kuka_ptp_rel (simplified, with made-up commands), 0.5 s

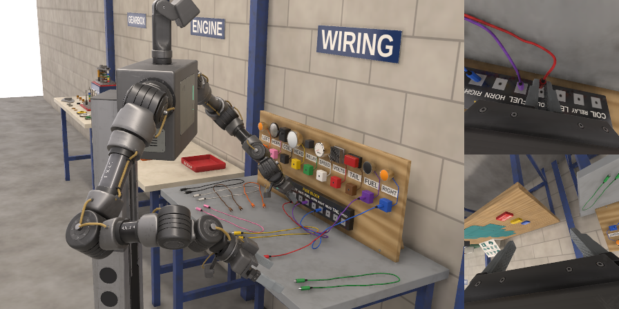R joints -18 37 33 115 -58 -20 52, 448 -474 233, 80 22 -57, -27 96 0, 110. L joints 26 60 -67 93 -11 -54 113, 492 519 65, 52 37 -77, -58 81 0, 12. Torso joints 936. Base. Camera 479 -1631 865, -12 96 -27, 99 13 3

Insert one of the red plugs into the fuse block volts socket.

R: PTP_REL {A1 0.06, A2 0.01, A3 -0.06, A4 -0.02, A5 -0.01, A6 -0.05, A7 0.01}
L: PTP_REL {A1 0.31, A2 0.32, A3 1.07, A4 -1.23, A5 -1.57, A6 1.19, A7 0.63}
L: GRIP(0.0)
